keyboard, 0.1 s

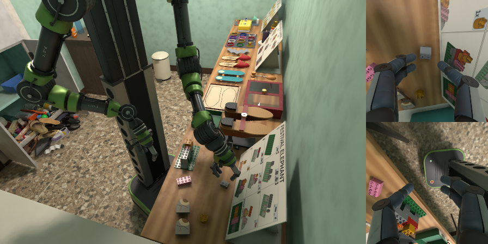R -223 777 660, 0 100 0, -74 0 67, 54, tips 0 -36 145, 12 35 146, -12 35 147. L 120 791 537, 8 100 -3, 84 -8 -53, 43, tips 0 30 146, 12 -30 147, -12 -30 147. Base. Camera 869, -5 66 75, 100 8 0

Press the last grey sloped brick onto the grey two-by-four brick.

R> x1 L> f4 x1
